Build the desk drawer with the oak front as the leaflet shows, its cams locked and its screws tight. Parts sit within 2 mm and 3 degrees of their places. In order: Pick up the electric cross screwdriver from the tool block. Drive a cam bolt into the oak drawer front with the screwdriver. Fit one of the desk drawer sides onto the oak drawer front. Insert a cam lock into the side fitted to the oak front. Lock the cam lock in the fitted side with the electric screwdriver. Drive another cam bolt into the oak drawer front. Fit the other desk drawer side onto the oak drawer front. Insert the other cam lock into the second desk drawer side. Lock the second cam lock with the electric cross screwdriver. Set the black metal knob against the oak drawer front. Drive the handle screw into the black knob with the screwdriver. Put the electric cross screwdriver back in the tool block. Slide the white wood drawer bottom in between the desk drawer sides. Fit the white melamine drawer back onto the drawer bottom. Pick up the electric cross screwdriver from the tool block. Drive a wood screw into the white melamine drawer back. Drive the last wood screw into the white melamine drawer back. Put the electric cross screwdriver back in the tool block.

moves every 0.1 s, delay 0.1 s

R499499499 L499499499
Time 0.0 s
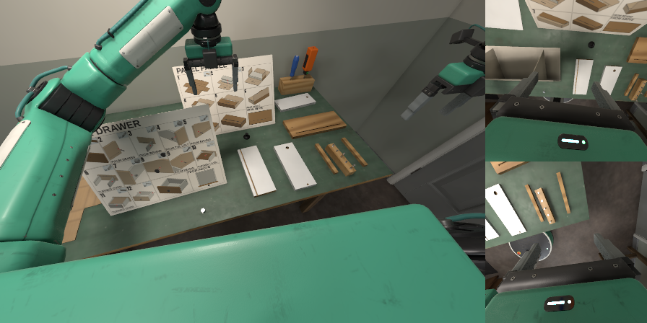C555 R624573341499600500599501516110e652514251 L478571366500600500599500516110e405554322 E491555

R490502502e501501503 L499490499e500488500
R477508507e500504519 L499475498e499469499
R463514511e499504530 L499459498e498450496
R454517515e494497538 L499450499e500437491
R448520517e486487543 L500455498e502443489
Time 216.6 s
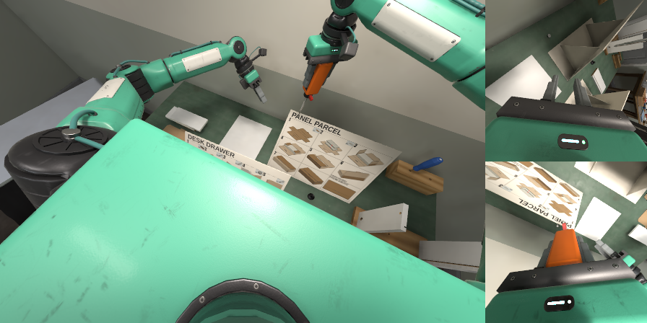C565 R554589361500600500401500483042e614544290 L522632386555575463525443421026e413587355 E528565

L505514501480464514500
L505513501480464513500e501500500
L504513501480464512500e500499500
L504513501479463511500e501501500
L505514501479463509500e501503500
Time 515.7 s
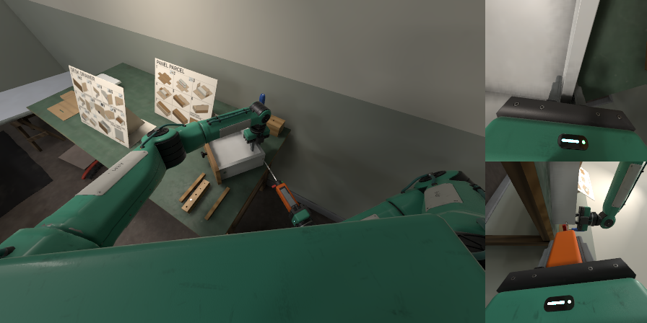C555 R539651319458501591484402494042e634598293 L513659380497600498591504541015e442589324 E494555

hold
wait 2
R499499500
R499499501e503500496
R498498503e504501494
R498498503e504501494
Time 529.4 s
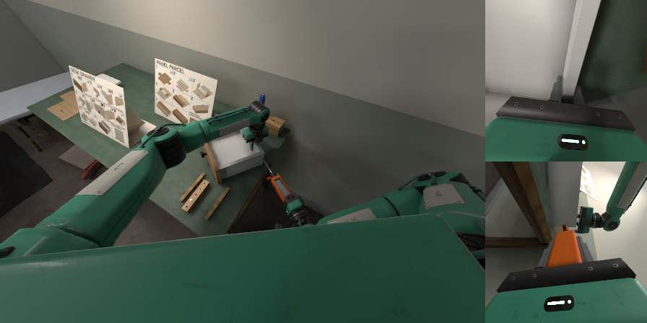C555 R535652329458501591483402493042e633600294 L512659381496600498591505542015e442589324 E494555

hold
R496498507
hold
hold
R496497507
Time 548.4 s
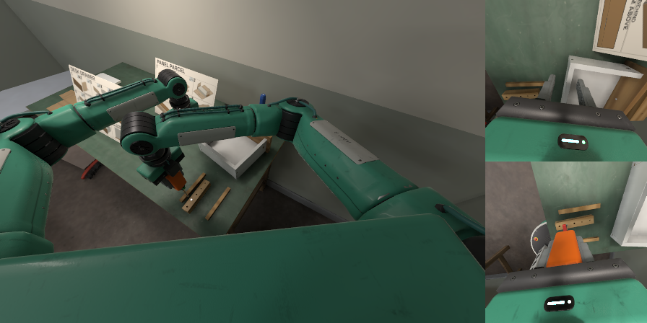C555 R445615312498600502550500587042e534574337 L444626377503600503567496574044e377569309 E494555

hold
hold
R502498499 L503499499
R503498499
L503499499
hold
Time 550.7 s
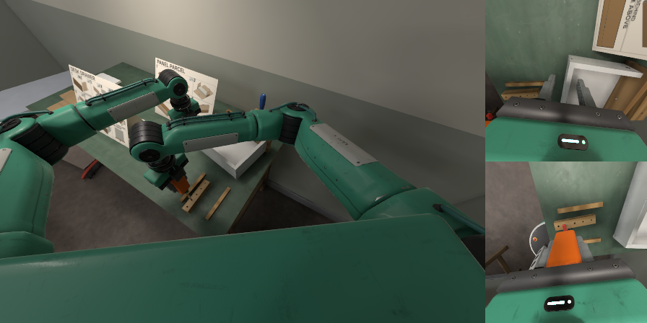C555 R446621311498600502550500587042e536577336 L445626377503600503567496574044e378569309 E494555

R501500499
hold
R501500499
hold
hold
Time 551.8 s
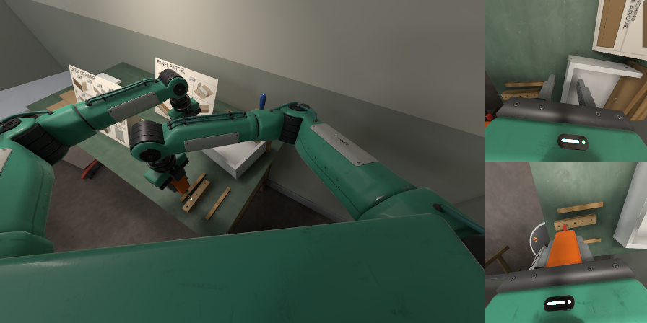C555 R446621311497600502549500587042e536577337 L445626378503600503567496574044e378569309 E494555

R501485499
R501483499
R501478500e499479504
R501476499e499470505
R501483499e499479503
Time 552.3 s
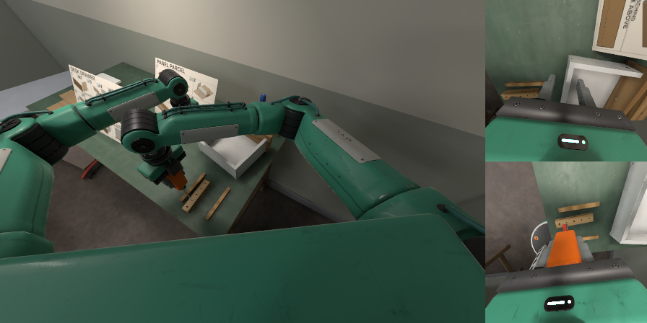C555 R446611311497600501549500587042e535571338 L445626377503600503567496574044e378569309 E494555

Re500492501
hold
hold
R515498502500499498500
R531498504499498497500
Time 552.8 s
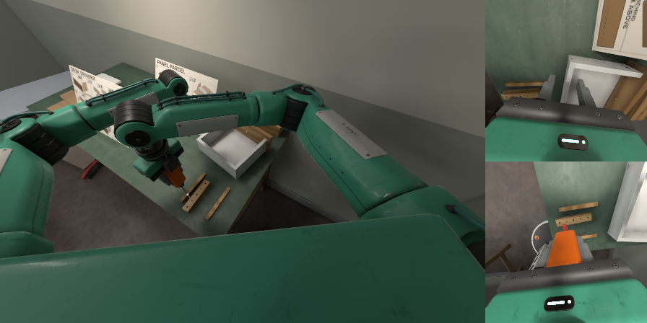C555 R446608311497600501549500587042e535566338 L445627377503600503567496574044e378569309 E494555

R545499506499497496500e537498508
R553500508499497494500e543483509
R556500509499497494500e546481507
R556500510499496494500e548489504
R556501510500496494500
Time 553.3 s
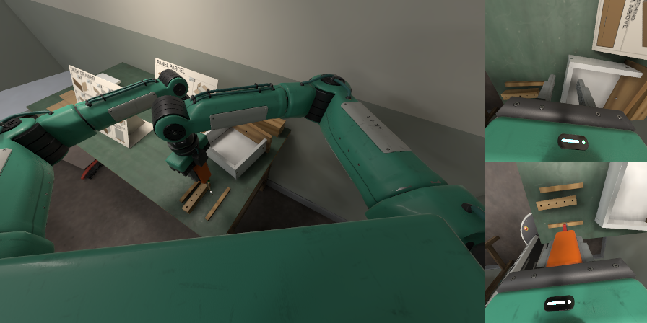C555 R469609315505600500545497589042e554561342 L445627377503600503567496574044e378569309 E494555

R556503511501496494500e546486498
R556504513503495494500e548477497
R555504515504495494500e548482494 Le502500502
R554506516505495494500e546493492
R552507519508494494500e545494489 Le503498502
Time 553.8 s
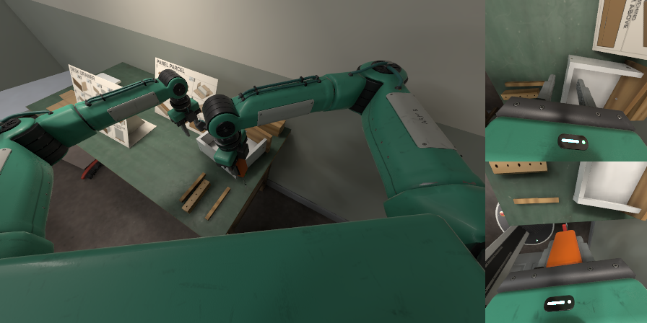C555 R495611321514599504537491592042e580554341 L445626377503600503567496574044e377569309 E494555

R551512521511493494500e543497487 Le502502501
R550514523513492494500e542498486
R548517524517491494500e539501484 Le501500501
R545520525520490495500e535503484
R541523525522489495500e533507483 Le502500502
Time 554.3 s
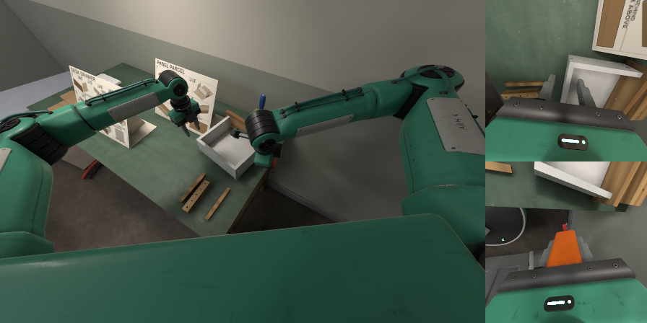C555 R525619335522593529522467592042e603553334 L445627378503600503567496574044e377568309 E494555

R539524524524489495500e531510482 L502499497e502498502
R536525520525488496500e531520479 L512501489e505505503
R533524514524487496500e531524477 L525502481
R529522506524485497500e530525474 L538508472500500501500
R524519497523484498500e531530468 L545513467
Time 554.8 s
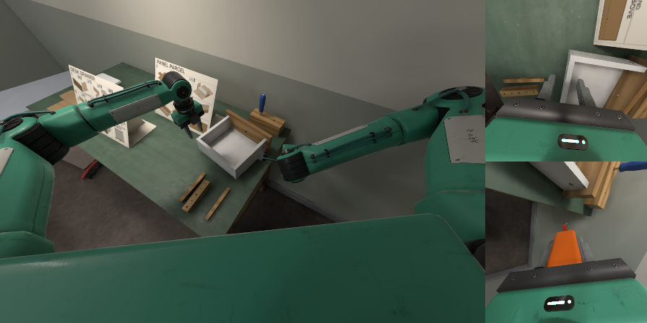C555 R545632347518570569500430571042e621560323 L450627373503600503567496574044e378569310 E494555

R514516482522482498500e532536464 L547521466
R504512469520481499500e528537462 L543527469500499500500
R491510457518479501500e523538461 L534525474
R481508451515478502500e519536461 L523518482
R474508450513476503500e516531461 L511509490
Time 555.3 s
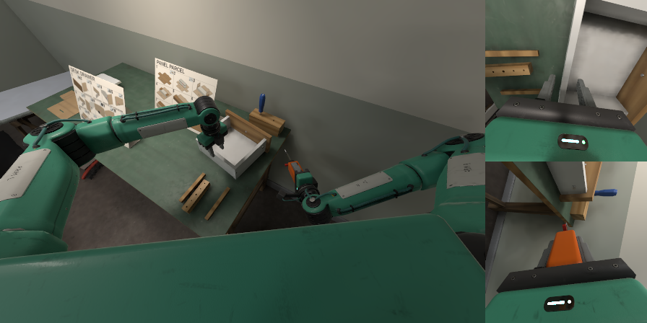C555 R550641337492538592481409536042e636578304 L473639358501600503566497575044e388577315 E494555

R471509453512475504500e514525463
R472511459512474505500e512517469 L499499499
R474513465511473506500e509512474
R475513473510474506500e505508485
R476513478509475505500e500507494
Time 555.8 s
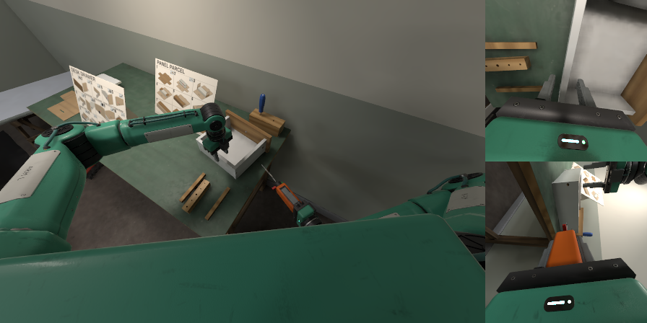C555 R539646316453517587479403508042e643591286 L476641356502600503567497575044e390579316 E494555

R480512484508479504500e499506497
R485509490505484503500
R491504495503491502500
hold
hold
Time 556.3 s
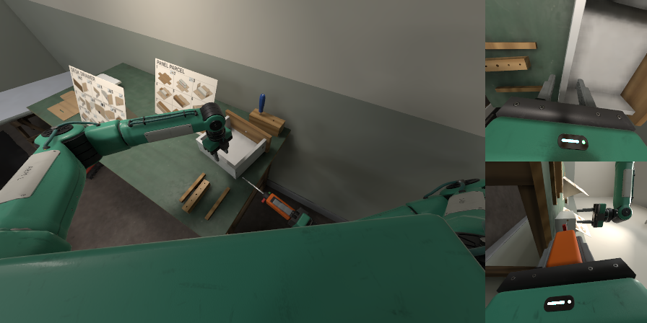C555 R529652308424502565487402488042e642594285 L476641356502600503567497575044e390579316 E494555

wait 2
R499499499
R498499499 L498500499
R497498499
L498499499
hold
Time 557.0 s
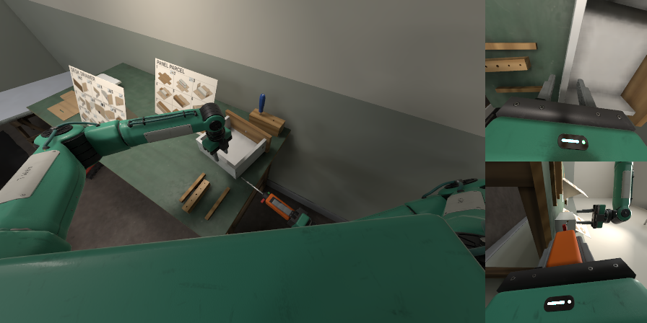C555 R528652308423501564488402487042e642594285 L475642356502600503567497575044e390579315 E494555

hold
R498499501 L500510499500500500486
R496498503 L501521499
R495497504 L501527499
R495497504 L500525500
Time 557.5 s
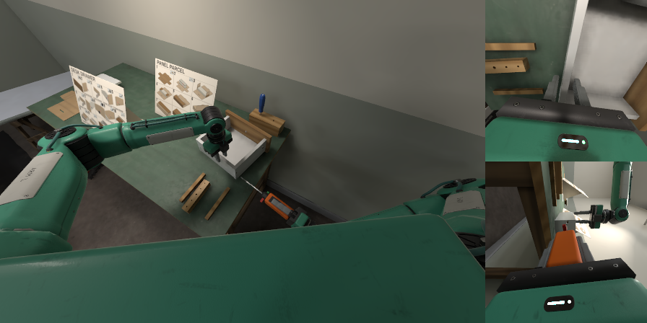C555 R528652308423501564488402487042e641594286 L475645356502600503567497575030e390581315 E494555

R496497503 L500520499500500500500
R496497503 L500515499
R495498503 L500512499
R495498503 L500510499
R497498502 L500506499
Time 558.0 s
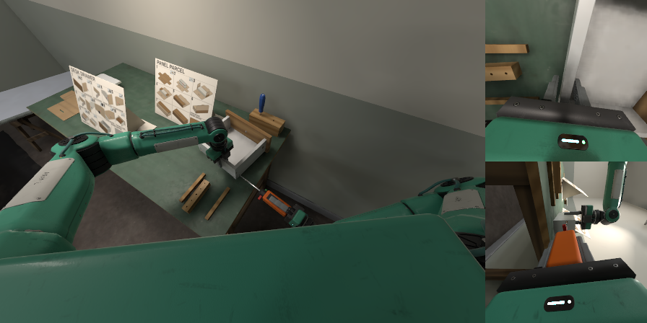C555 R526651311423501564488402487042e640595287 L476656356501600502567497575030e392587314 E494555

L499502499
hold
hold
L499499499500500500492
hold
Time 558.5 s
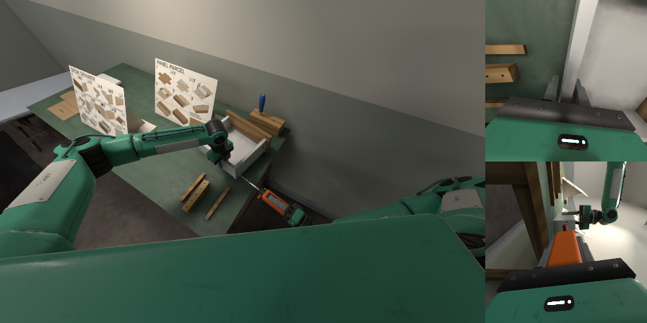C555 R525651312423501564488402487042e640595287 L476659356502600503567497574030e393588314 E494555

hold
hold
L500499499500500500478
hold
hold
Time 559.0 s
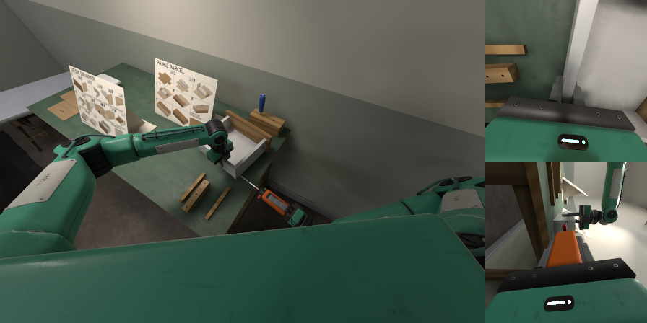C555 R525651312423501564488402487042e640595287 L476659356501600503567497575016e393588314 E494555

hold
hold
hold
hold
R499498499
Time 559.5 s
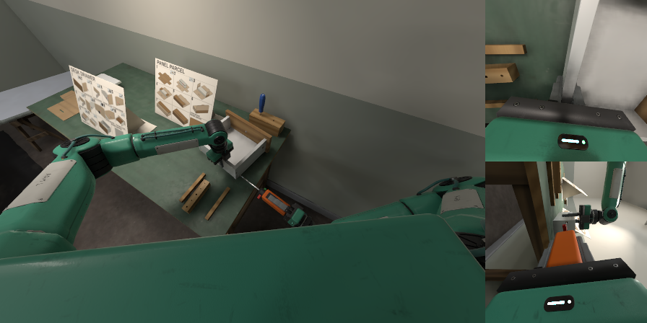C555 R525651312423501564488402487042e640595287 L476659356502600503566496575015e392588314 E494555

R498498500
R496498501
R496498502
R496498502
R496499503
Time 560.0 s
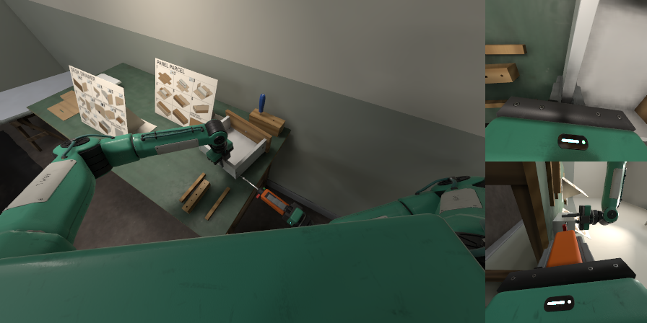C555 R524651312423501564488402487042e640595288 L476659356502600503566496575015e392588314 E494555

R495499503
R495498503
R495498503
R495498503
R496499502
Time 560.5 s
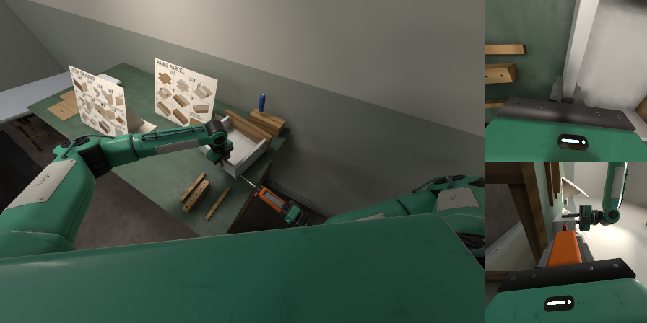C555 R521651314423501564488402488042e638596289 L476659356502600503566496575015e392588314 E494555

R496499502
R495499502
R495498503
R500498499 L500499499500500500500
hold
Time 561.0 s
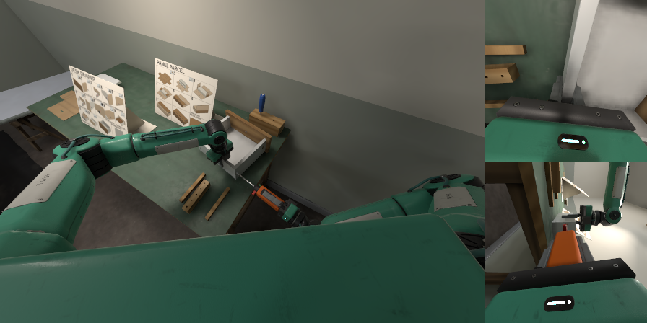C555 R520651316423501564488402488042e637597290 L476659356502600503567496574015e392588314 E494555

hold
hold
hold
hold
hold
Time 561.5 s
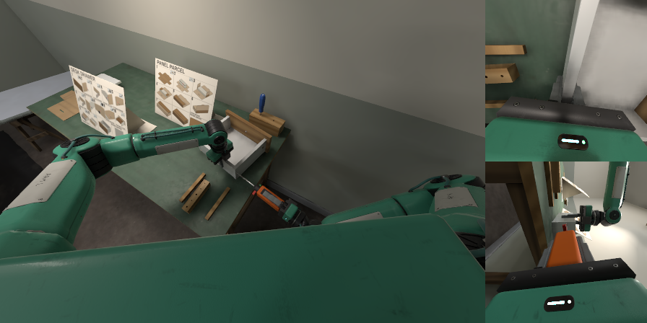C555 R520651316423502564488402488042e637597290 L476659356502600503567496575015e392588314 E494555

hold
R499499500
R497499501
R496498502
R495498503
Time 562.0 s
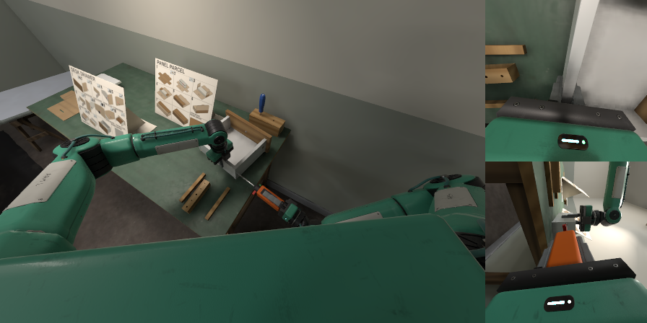C555 R520651316423501564488402487042e637597290 L476659356502600503567496575015e392588314 E494555

hold
hold
R496498503
hold
hold
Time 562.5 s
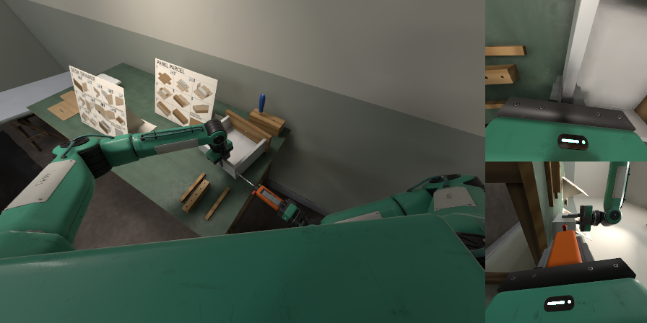C555 R519651316423502564487402487042e637597291 L476659356502600503567496574015e392588314 E494555

R495498503
hold
hold
hold
hold
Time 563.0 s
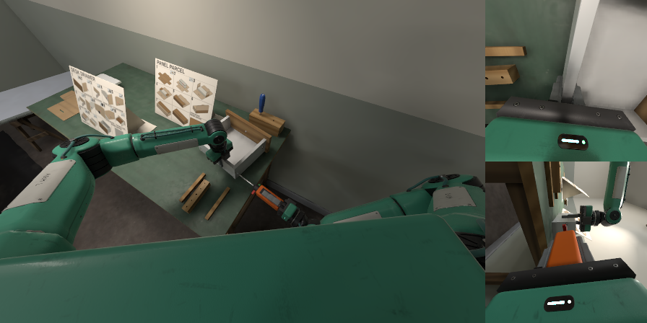C555 R519651316423501564488402487042e637598291 L476659357502600503567496574015e392588314 E494555

R495497503
hold
hold
hold
hold
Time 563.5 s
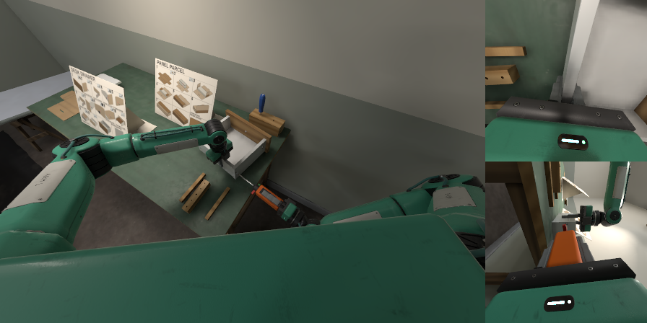C555 R519651317423502564487402487042e637598291 L475659357502600503567496574015e392588314 E494555

hold
R495498503
hold
hold
hold
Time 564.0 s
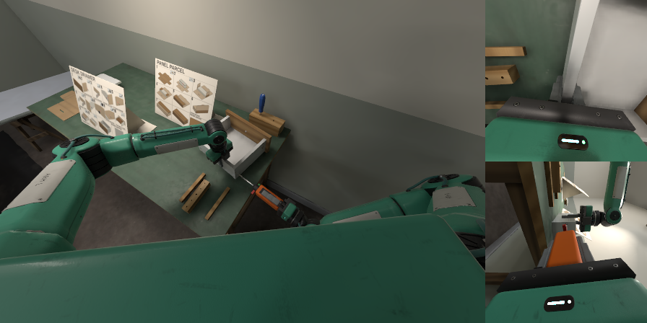C555 R519651317423501564487402487042e637598291 L475659357502600503567496574015e392588314 E494555

hold
hold
R494498504
hold
R494498505
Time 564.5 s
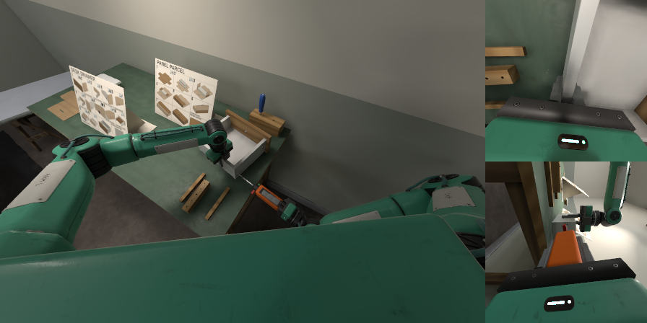C555 R519651317423501564487402487042e636598291 L475659357502600503567496574015e392588314 E494555

R494498505
hold
R493497505500501501500
hold
hold
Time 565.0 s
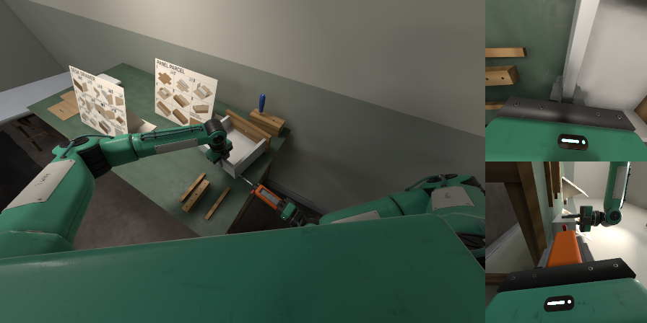C555 R518651317423501564488402487042e636598291 L475659357502600503567496574015e392588314 E494555

R494497505
hold
R494498505
hold
R494497505
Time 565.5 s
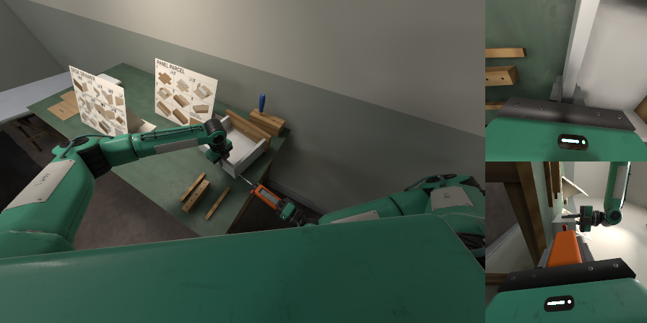C555 R518651317423501564488402487042e636598291 L475659357502600503567496574015e392588314 E494555

R493497506
hold
R494497505
hold
R494497505
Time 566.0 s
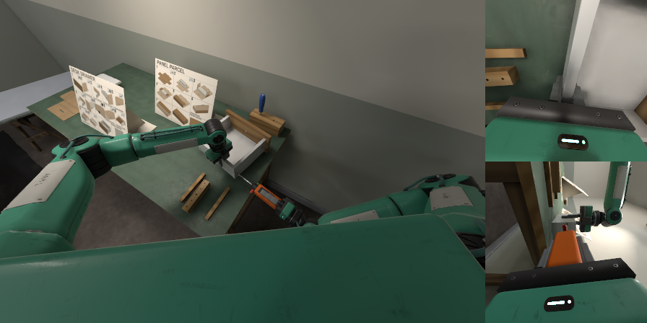C555 R517651318423501564488402487042e636599291 L475659357502600503567496574015e392588313 E494555

hold
hold
R494498505
hold
hold
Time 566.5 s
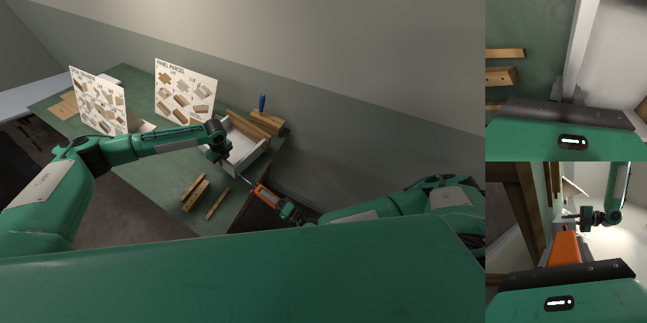C555 R517651318423501564488402487042e636599291 L475659357502600503567496574015e392588313 E494555

hold
hold
hold
R494497505
R493497506
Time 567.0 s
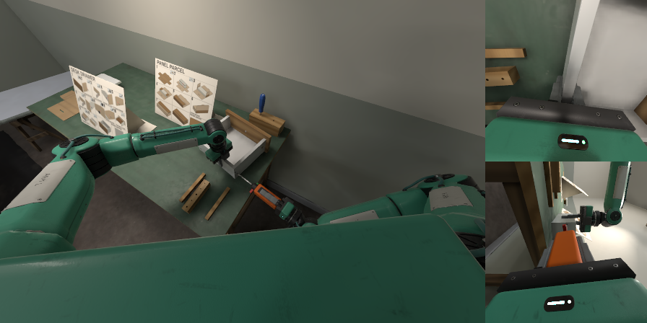C555 R517651318424501564488402487042e635599292 L475659357502600503567496574015e392588313 E494555

hold
R493497507
hold
R492497507
hold
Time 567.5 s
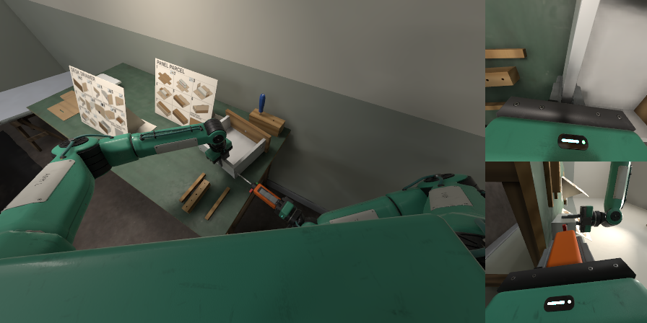C555 R517651318423501564488402487042e635599292 L475659357502600503567496574015e392588313 E494555

hold
hold
R493497506
R492497507
hold
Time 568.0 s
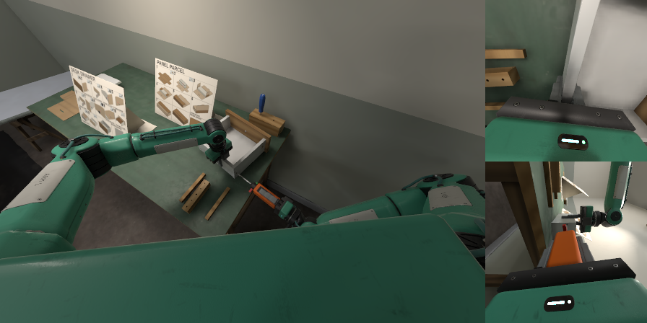C555 R516651318423501564488402487042e635599292 L475659357502600503567496574015e392588313 E494555

hold
hold
hold
R492497507
hold
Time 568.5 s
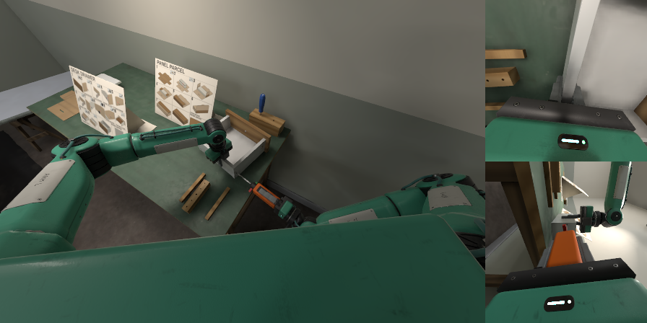C555 R516651319423501564488402487042e635599292 L475659357502600503567496574015e392588313 E494555

hold
hold
hold
R492497507
hold
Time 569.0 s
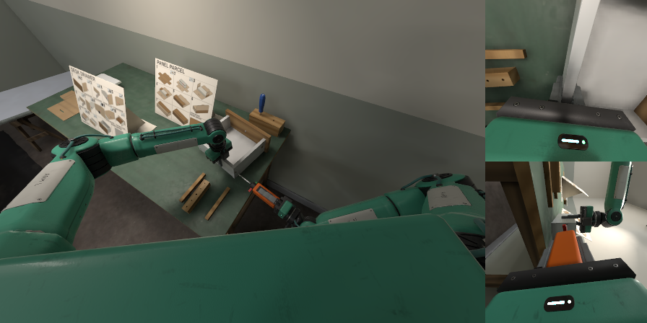C555 R516651319423501564488402487042e635599292 L475659357502600503567496574015e392588313 E494555

hold
hold
hold
R492497507
hold
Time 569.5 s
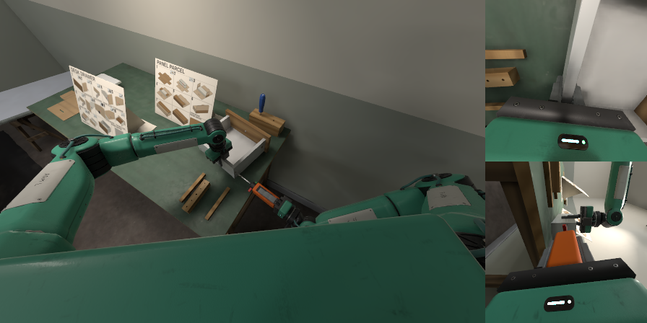C555 R516651319423501564487402487042e634599292 L475659357502600503567496574015e392588313 E494555

hold
hold
hold
hold
R492497507
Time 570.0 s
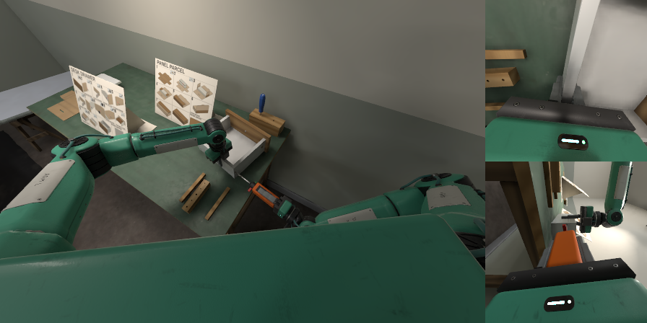C555 R516651319423501564487402486042e634600293 L475659357502600503567496574015e392588313 E494555

R491497508
hold
R491497508
hold
R491497508
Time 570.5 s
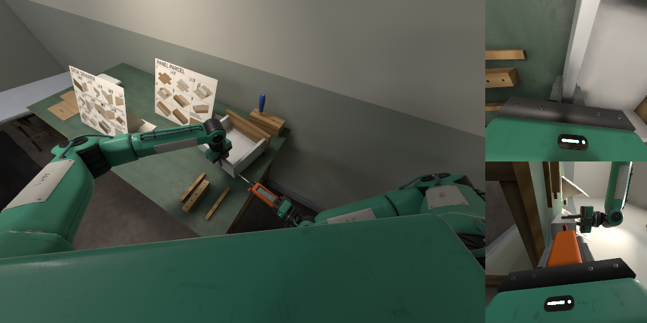C555 R515651320423501564487402486042e634600293 L474659358502600503567496574015e392588313 E494555

L506499493
R491497508
hold
R491497508
hold
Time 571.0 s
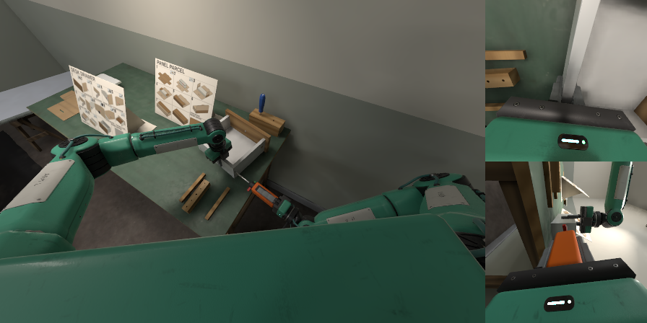C555 R515651320423501564488402486042e634600293 L474659358502600503567496574015e392588313 E494555

R491497508
hold
R491497508
hold
hold
hold
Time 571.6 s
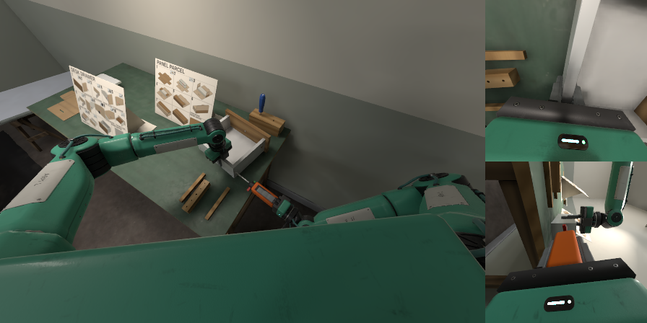C555 R515651320423501564487402486042e634600293 L474659358502600503567496574015e392588313 E494555

hold
hold
R491497509
hold
hold
hold
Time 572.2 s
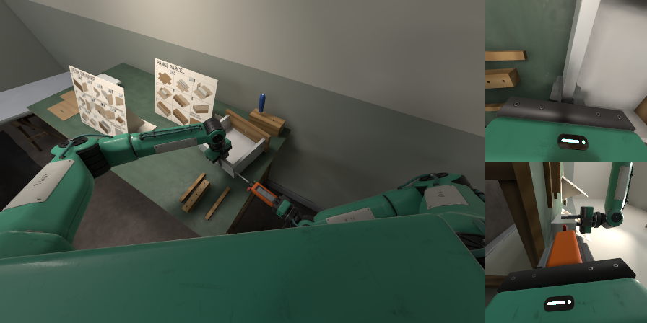C555 R514652320423500564487402485042e634600293 L474659358502600503567496574015e392588313 E494555

hold
hold
hold
hold
hold
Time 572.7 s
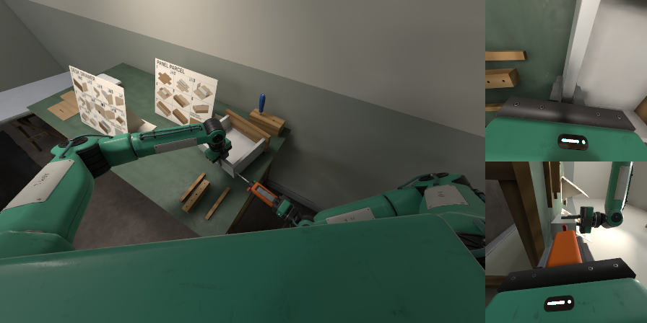C555 R514651320423500564487402485042e634600293 L474659358502600503567496574015e392588313 E494555

hold
hold
hold
hold
hold
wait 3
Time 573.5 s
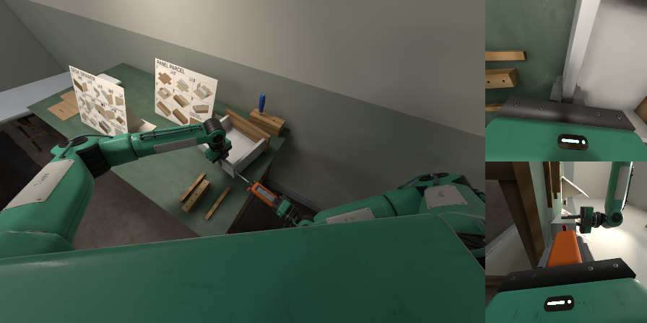C555 R514651320423500564487402485042e634600293 L474659358502600503567496574015e392588313 E494555

R490497509
hold
R491497508
hold
hold
hold
R491497509
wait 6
R495496504
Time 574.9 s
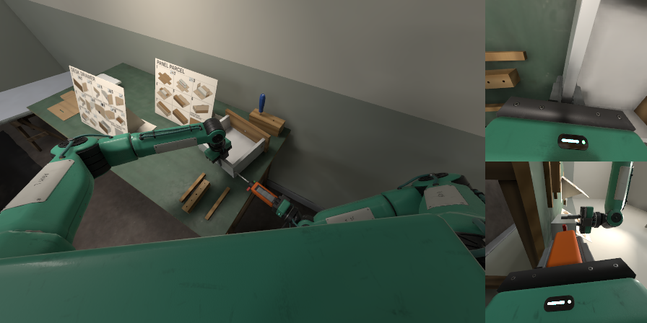C555 R514652320423500564487402485042e633600293 L474659358502600503567496574015e392588313 E494555

R500496501
R503497497
R505497494
R510497489
R516497484
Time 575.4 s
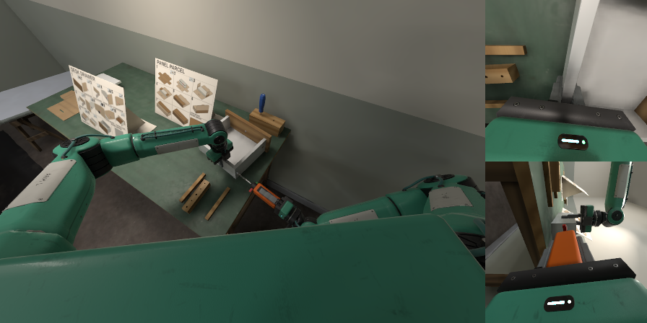C555 R517651318424502565488402488042e635599291 L476659356502600503566496575015e392588313 E494555

R520499480
R519499481 L500499498500501499529
R512499488
hold
hold
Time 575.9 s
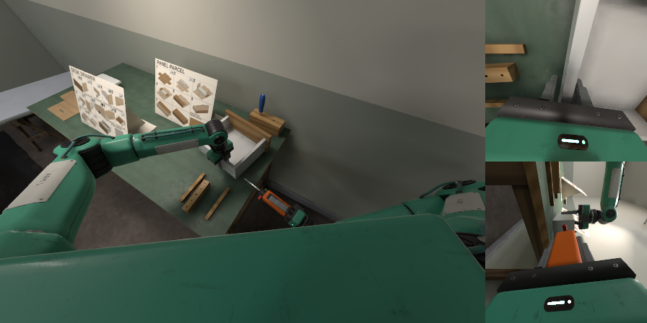C555 R525651311424501565488401487042e641595285 L476659356502600503566496575044e392588314 E494555

L499500500500500500500
hold
L499497499
L499489498
L499479498
